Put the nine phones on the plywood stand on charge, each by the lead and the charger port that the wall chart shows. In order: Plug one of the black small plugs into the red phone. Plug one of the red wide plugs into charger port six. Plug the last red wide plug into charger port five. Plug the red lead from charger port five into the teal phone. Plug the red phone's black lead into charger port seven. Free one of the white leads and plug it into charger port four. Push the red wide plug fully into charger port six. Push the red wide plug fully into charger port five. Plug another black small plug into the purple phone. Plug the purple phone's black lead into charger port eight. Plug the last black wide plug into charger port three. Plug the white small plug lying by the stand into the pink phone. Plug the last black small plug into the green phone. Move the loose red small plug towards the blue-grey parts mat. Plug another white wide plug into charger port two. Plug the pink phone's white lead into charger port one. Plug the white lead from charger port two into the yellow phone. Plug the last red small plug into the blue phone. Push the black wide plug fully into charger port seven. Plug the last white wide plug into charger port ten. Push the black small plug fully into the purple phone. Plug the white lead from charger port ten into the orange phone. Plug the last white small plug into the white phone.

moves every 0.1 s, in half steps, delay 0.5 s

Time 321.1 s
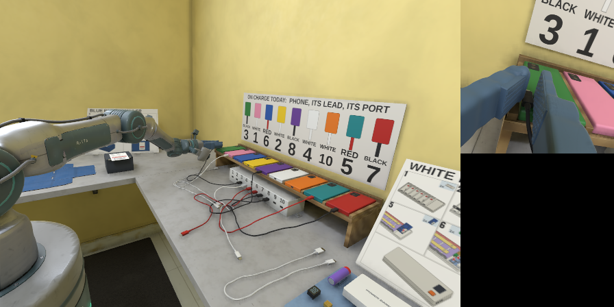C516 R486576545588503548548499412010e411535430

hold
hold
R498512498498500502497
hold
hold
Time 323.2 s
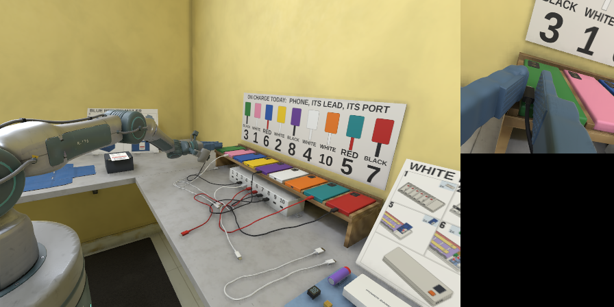C516 R486577545588502548548499412011e411535430

R498500498
R498494498
R496488496
R485488475500500502500
R470490453500500504500
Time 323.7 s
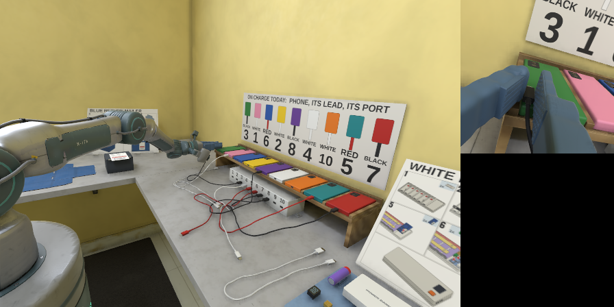C516 R485577545588502547547499412011e410536430

R466500445496500508500
R474510451494502508500
R485518465496502506500
R493520478
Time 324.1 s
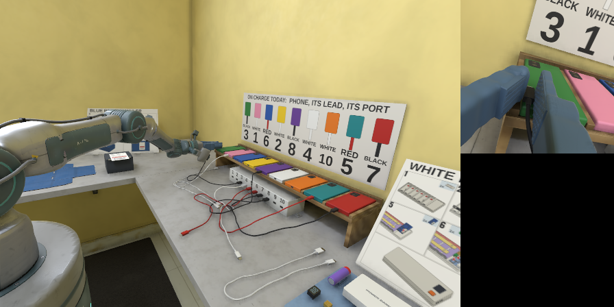C516 R485577545588503548548498412010e410534430

R499512488
R498504494
hold
hold
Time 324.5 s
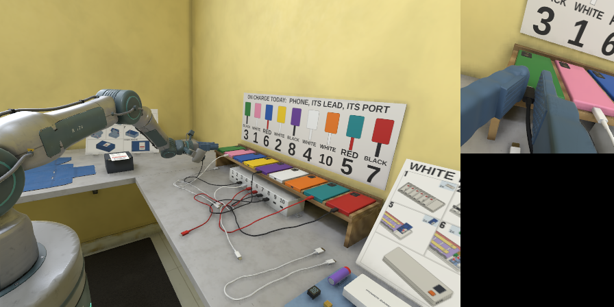C516 R480578536587508548548498412010e408518428

R508494498502496496500
R514492501504492490500
R514494501
R506494502
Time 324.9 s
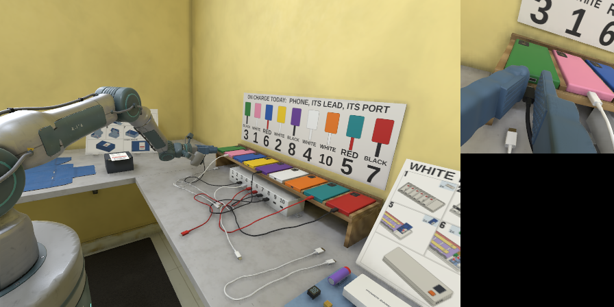C516 R480581533588509547548498412010e408517428

R504494500
R504496500
R504496500
R504496500
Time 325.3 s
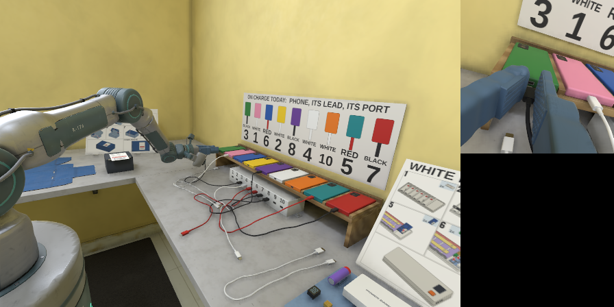C516 R482581534586505550550498414010e410518428

R506496500
R506496500
R508496502
R508496502
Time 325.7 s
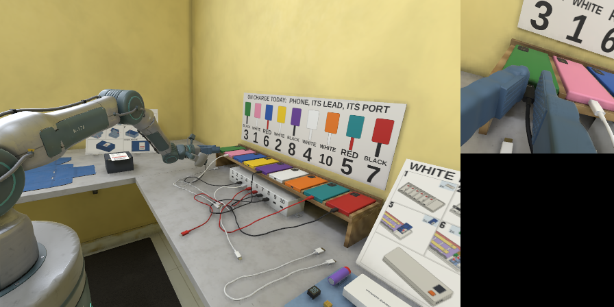C516 R483580534586504551551498414010e411519428

R512496505
R514496505
hold
hold
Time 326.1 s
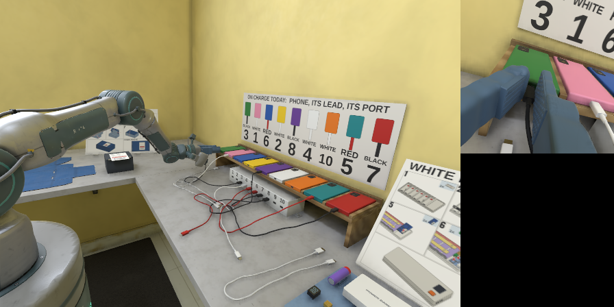C516 R483580535586505551551498414010e411520428

hold
R506496500
hold
hold
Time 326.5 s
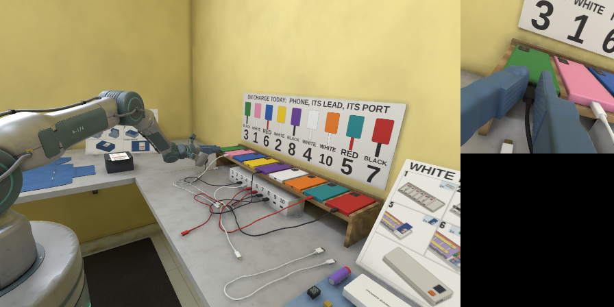C516 R483580535586505551551498414010e411520428

R504496498500500498510
R502496496500500498504
R500496496
hold
R494492492
R487486487
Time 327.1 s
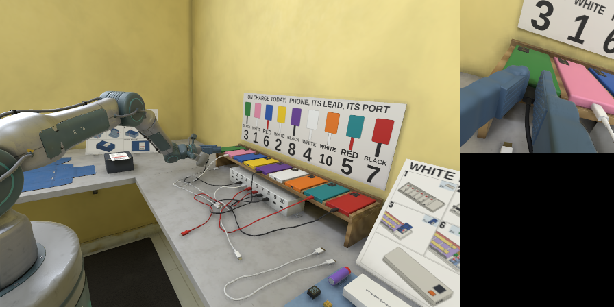C516 R484580535586505551551498414010e412521428

R477470485
R473460481502502500515
R472470461500512502500
R473492439498522506500
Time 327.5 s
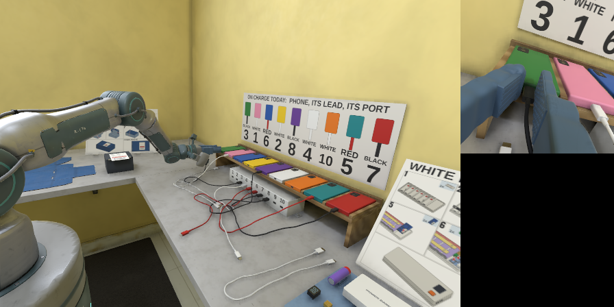C516 R484580535586504551551497414014e412520428

R475506425496530508500
R481510419496536508500
R485510419496538508500
R485510419498538508500
